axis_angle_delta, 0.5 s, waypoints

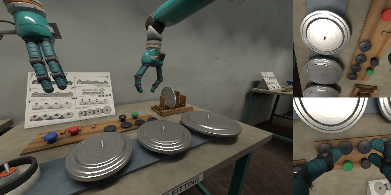R 579 -225 194, 0 7 -100, 1 100 7, 38, tips 0 -9 145, 12 46 147, -12 46 147. L 541 60 235, 1 -20 -98, 99 13 -1, 126, tips 0 75 145, 12 -74 147, -12 -74 147. Base. Head -24 14. Camera 192 -36 261, 89 -39 -24, -40 -92 0

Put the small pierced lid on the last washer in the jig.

right position: 0.1 -0.1 -0.1; rotation: 0.75 0.66 0.00 0.1; gripper: 3.8; thumb: 0.0 0.0 0.1; index: 0.0 0.1 -0.1; middle: 0.0 -0.1 0.0
left position: 0.1 -0.1 0.0; rotation: 0.84 0.54 -0.11 0.1; thumb: 0.0 0.1 0.0; index: 0.0 0.0 0.0; middle: 0.0 0.0 0.0
base: 6.3 -8.3 -0.2
head: 0.1 0.0
